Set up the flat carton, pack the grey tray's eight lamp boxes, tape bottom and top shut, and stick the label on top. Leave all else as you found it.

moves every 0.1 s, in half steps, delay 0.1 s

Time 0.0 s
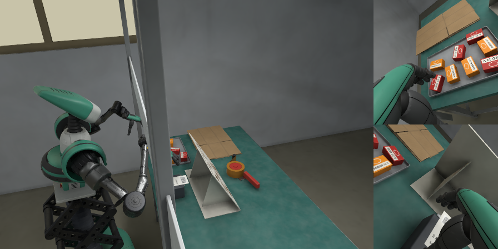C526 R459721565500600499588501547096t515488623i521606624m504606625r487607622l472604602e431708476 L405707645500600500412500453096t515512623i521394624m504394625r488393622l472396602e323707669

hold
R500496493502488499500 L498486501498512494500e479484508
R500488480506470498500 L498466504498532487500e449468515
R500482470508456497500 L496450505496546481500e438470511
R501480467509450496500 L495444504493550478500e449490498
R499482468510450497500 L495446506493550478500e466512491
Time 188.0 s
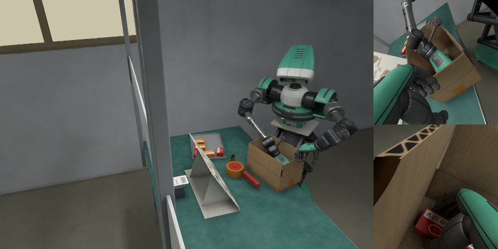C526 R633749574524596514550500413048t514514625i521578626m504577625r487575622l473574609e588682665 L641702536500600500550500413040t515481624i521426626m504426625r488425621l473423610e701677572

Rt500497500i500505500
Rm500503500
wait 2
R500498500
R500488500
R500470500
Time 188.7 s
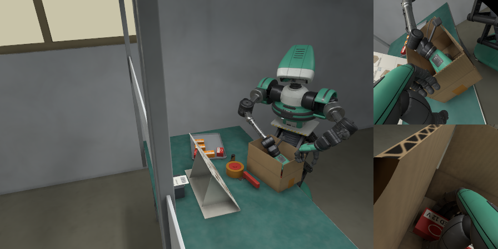C526 R633749574524596514550500413057t514511625i521582626m504582625r487582622l472584609e588682665 L641702536500600500550500413040t515481624i521426626m504426625r488425621l473423610e701677572

R500438500
R501408502
R500384503e489432506
R501370502
R498364501
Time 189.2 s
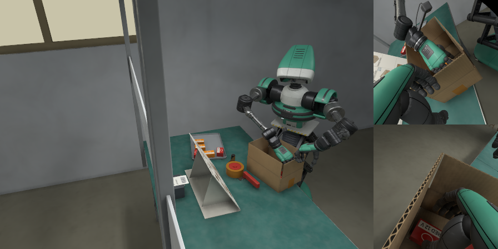C526 R633728574524596514550500413057t514511625i521582626m504582625r487583622l472584609e585669667 L641702536500600500550500413040t515481624i521426626m504426625r488425621l473423610e701677572

R495366504e500438510
R477374519503502500500e491436522
R457390539503506500500e474442542
R429426562503512500500e449460570
R409462579503514500500e437478589
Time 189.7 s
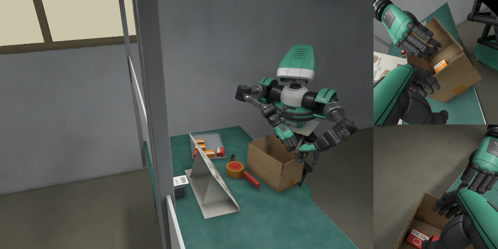C526 R627697579524596514547501412057t514511625i521582626m504582625r487583622l472584609e580654676 L641702536500600500550500413040t515481624i521426626m504426625r488425621l473423610e701677572

R398490588504516499500e435494600
R395502587504516499500e443500602
R394508588504516499500e451506606
R395508590504516499500e462506603
R398510590504516499500
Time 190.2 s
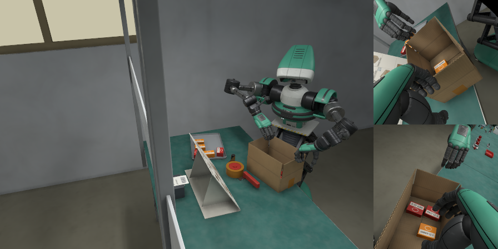C526 R604695598526596512535502406057t514511625i521582626m504582625r487583622l472584609e567653697 L641702536500600500550500413040t515481624i521426626m504426625r488425621l473423610e701677572

R398514590504514499500
R397524589506514501500e484524589
R395528587506512501500e491520586
R399534585504510499500e497524580
R401538585503510500500e500526574
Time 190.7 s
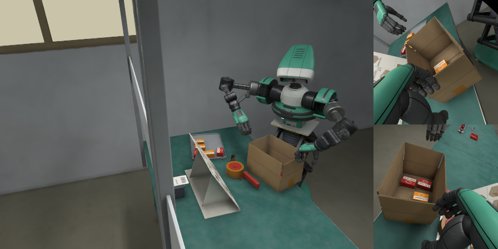C526 R577699621528595511522505403057t514511625i521582626m504582625r487583622l472584609e562658722 L641702536500600500550500413040t515481624i521426626m504426625r488425621l473423610e701677572

R401540585503510500500e504524566
R401540585503510500500
R401540585503510500500
R402542582503510500500
R402540582503510500500
